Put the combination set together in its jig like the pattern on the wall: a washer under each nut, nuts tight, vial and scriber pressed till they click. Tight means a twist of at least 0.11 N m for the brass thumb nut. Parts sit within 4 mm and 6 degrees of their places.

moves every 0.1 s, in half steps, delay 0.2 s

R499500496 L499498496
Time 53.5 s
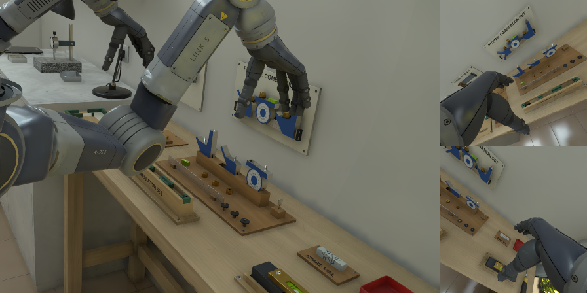C520 R521554437500600500579500561096t515488623i521606624m504606625r487607622l472604602e465568416 L445557515500600500421500439096t515512623i521394624m504394625r487393622l472396602e362551508

hold
R500498497 Li501500500r500511501l500502501
R500498497 L500498497i502500500m501500500r500542494l502524507
Li502500500m502500500r502563467l506554496
Lr503550448l507560468
Ll505537455
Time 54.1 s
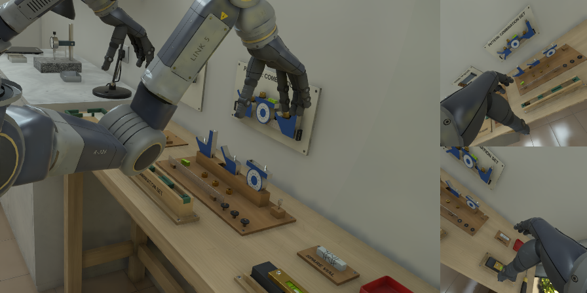C520 R521554437500600500579500561096t515488623i521606624m504606625r487607622l472604602e465568416 L446557515500600500421500439096t515512623i522395624m505394625r487424620l473412608e362551508

Ll501510465
Ll500500486
Lt500499500i501502501m500501500r500499495l500499494
L499496496t500491501i501512501m500509500
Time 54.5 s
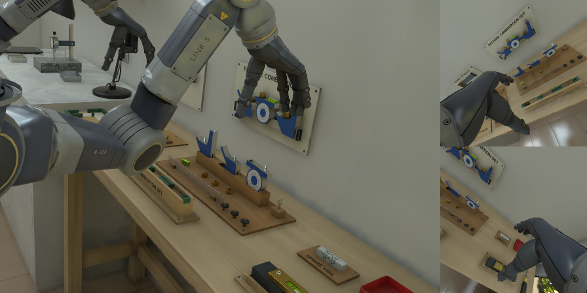C520 R521554437500600500579500561096t515488623i521606624m504606625r487607622l472604602e465568416 L446557515500600500421500439096t515512623i523394624m506394625r490461571l478461564e362551508

L499494496t500489501i500514501m500512500
L500494497t500486501i500511500m500512500
Lt500488500i500510499m500512500
Lt500487500i500511500m500512500
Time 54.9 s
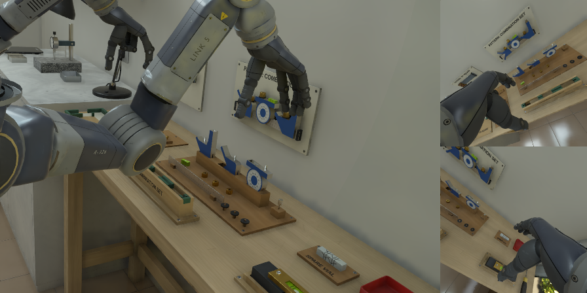C520 R521554437500600499579500561096t515488623i521606624m504606625r487607622l472604602e465568416 L445556515500600500421500438082t515502624i524408626m506404625r490460566l479461560e362551508

L499498496t500487500i500512500m500512500
Lt500488500i500512500m500512500
Lt500490500i500512500m500512500
Lt500491500i500512500m500512500
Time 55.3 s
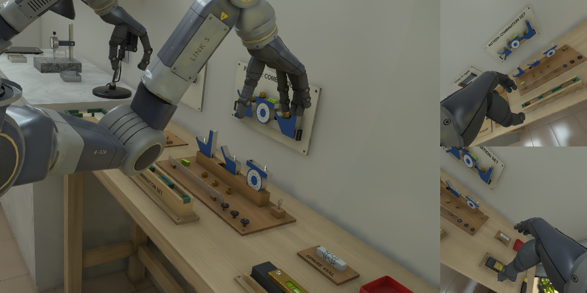C520 R521554437500600499579500561096t515488623i521606624m504606625r487607622l472604602e465568416 L446556515500600500421500439052t515487624i524421625m506419625r490460566l479461560e362550508

L498496494t500491500i500511500m500512500
Lt500490500i500506500m500505500
Lt500496500i500503500m500505500
Lt500496500i500501500
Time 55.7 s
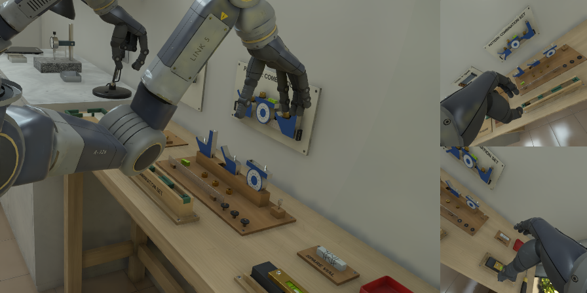C520 R521554437500600500579500561096t515488623i521606624m504606625r487607622l472604602e465568416 L445556515500600500421500439025t515475625i524436626m506434626r490460566l479461560e362550508

Lt500496499i500503499m500503499
R499498496 Lt500497500i500501500m500501500
R499490496e500490500 L499490496t500499500e503490500
R500476497e500476500 L499474496e503476500
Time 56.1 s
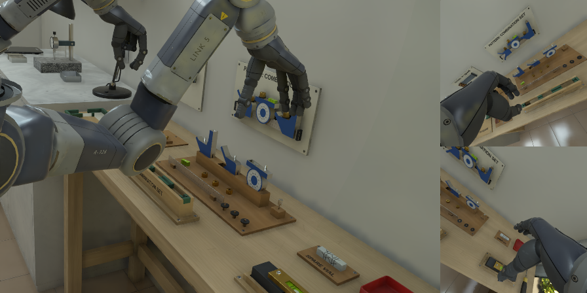C520 R521554437500600499579500561096t515488623i521606624m504606625r487607622l472604602e465568416 L445556515500600500421500439016t515469624i524439625m506438625r490460566l479461560e362550508

R500460497e502462499 L499460496e503462500
R499450496e503452500 L499450496e506454501
R499448496e503450500 L500446497e506452501
R499452496e503454500 L500450497e506454501
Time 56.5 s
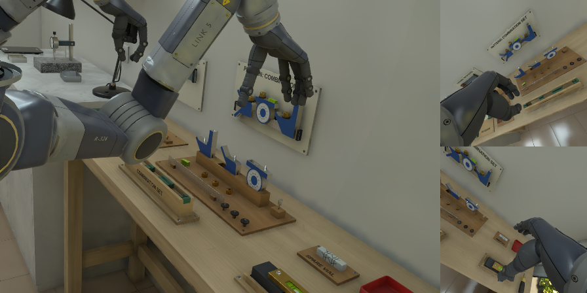C520 R521547437500600500579500561096t515488623i521606624m504606625r487607622l472604602e465563416 L445550515500600500421500439016t515469624i524438626m506437626r490460566l479461560e362545508

R499458496e502460499 L500458497e503460500
R500460497e500460500 L499460496e503460500
R500458497e500460500 L499458496e503460500
R497460497e500462500 L499460496e503462500
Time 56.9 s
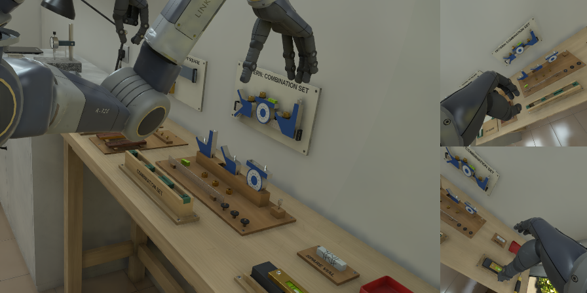C520 R521537437500600499579500561096t515488623i521606624m504606625r487607622l472604602e466553417 L445539515500600500421500439016t515469624i524438626m506437626r490460566l479461560e362535508

R499462496e500464500 L500462497e503464500
R499468496e499468498 L500466497e500466500
R499478496e497478497 L499478496e497474500
L499492496
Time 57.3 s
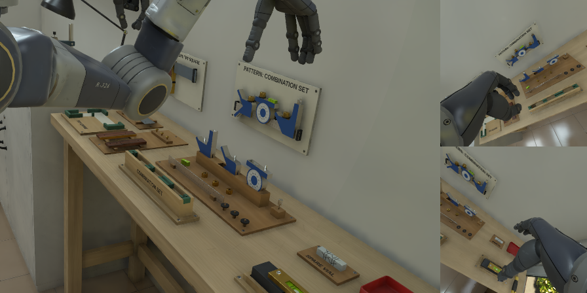C520 R521529437500600499579500561096t515488623i521606624m504606625r487607622l472604602e465544417 L445531515500600500421500439016t515469624i524438626m506437626r490460566l479461560e362527508

hold
hold
hold
hold
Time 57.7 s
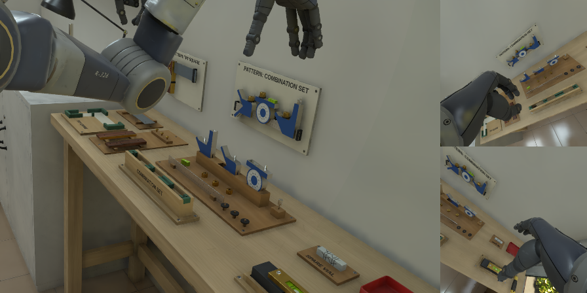C520 R521527437500600500579500562096t515488623i521606624m504606625r487607622l472604602e465541416 L445530515500600500421500439016t515469624i524438626m506437626r490460566l479461560e362524508

B502501500
B508505498
B518512496
B529519494
